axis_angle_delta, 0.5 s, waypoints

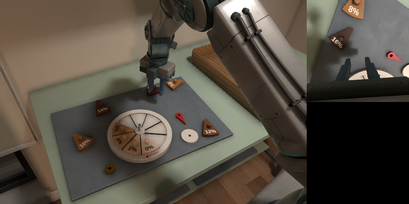R 629 -75 79, -1 0 -100, -92 -38 1, 34. Base. Camera 110 333 639, 58 -44 -69, -59 -81 3

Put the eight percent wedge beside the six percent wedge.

position: 4.1 -12.7 -1.4; rotation: -0.01 -0.07 1.00 5.9
base: 0.0 0.0 0.0
